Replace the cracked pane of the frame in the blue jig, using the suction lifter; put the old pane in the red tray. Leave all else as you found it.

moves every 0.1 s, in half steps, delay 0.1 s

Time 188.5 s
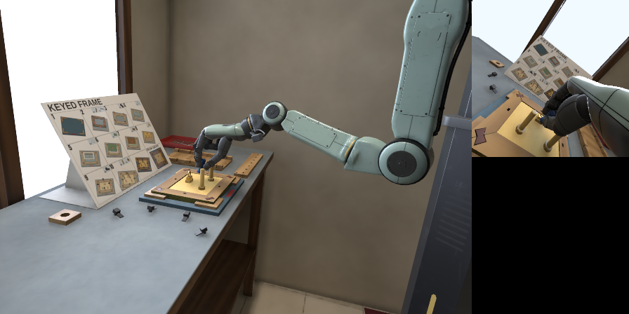C516 R476569476465593509410464524002t520545648i531566650m508567650r486552568e598543421

R419490439495484474500
R417496437495484474500
R425498441496484476500
R435498448497484481500
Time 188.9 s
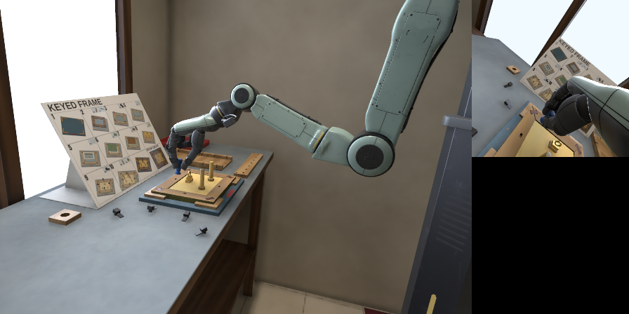C516 R458568462483598503403483514003t519545649i531566650m508567650r486552568e579541430

R456498463495490486500
R476500481496494493500
R491500494499496498500t501510497i499493498
R500500500t501508498i499494498m499496499
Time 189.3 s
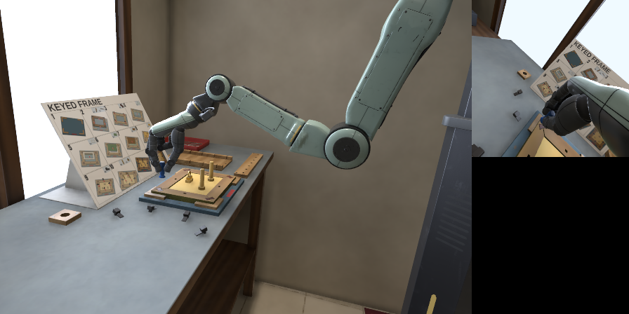C516 R451568456490600501401490509003t519545649i531566650m508567650r486552568e570539432

hold
hold
hold
hold
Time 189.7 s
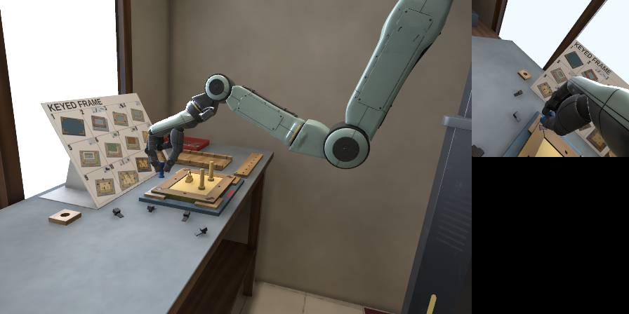C516 R451568456490599501401490509003t519545649i531565650m507567650r486552568e570539432

R503502503
hold
R503502503
Rt501510497m500496498
R503502503i498494498
hold
R491502496
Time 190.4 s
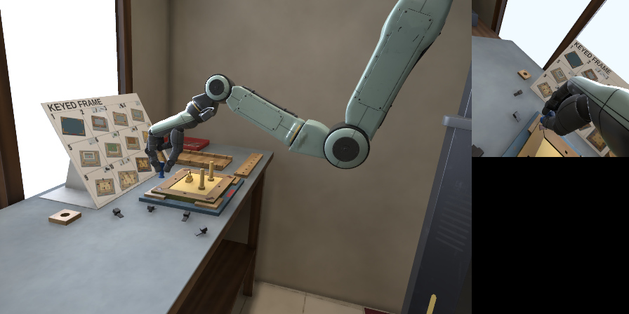C516 R451568456490599501401490509002t519545649i531565650m508567650r486552568e570539432

R468506481500496500500
R445508467500492500500
R425508455500488500500t501511496i499493497
R416508451500488500500t501512496m500495498
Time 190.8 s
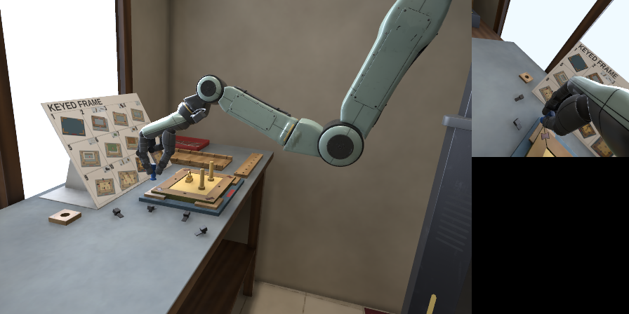C516 R442569451490600500401490504002t519545649i531566650m508567650r486552568e561536433

R414510448500488500500i498492497
R414508448499488502500
R414508448499488504500
R418508449499488502500
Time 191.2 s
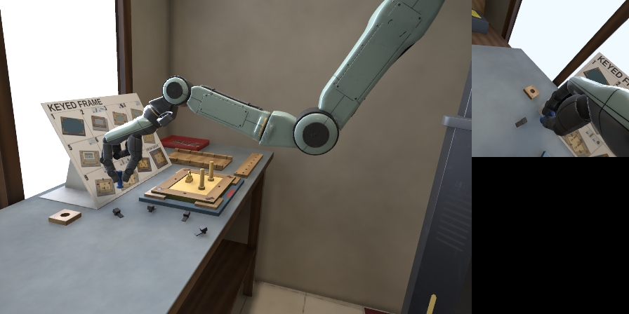C516 R423571439491600499401491495002t519545649i531565650m508567650r486552568e545528432

R425508453499490502500
R435508458499490504500
R450516468499492504500
R458512479500494506500
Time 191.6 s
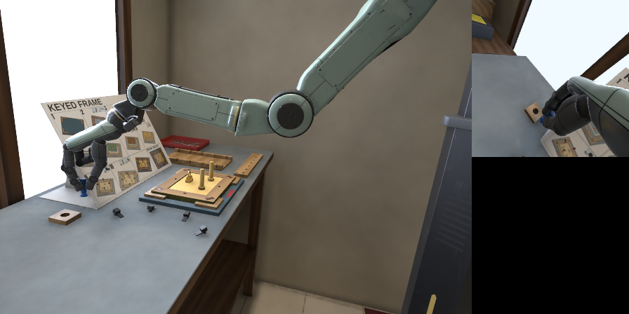C516 R406574429491600498401491487002t519545649i531565650m508567650r486552568e530518431

R463508482500496508500
R478508490500498506500
R494506500500500506500
R497492503
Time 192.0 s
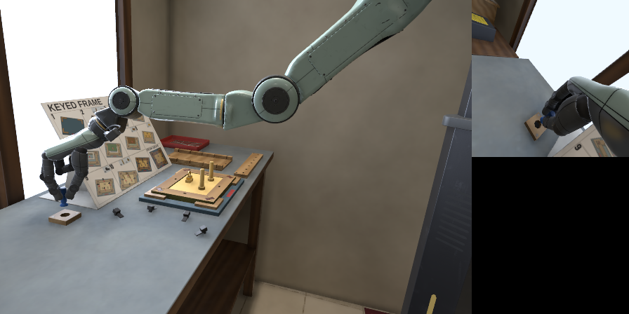C516 R400579425490599498402490484002t519545649i531565650m508567650r486552568e525513430

R495480505
hold
hold
R487462501
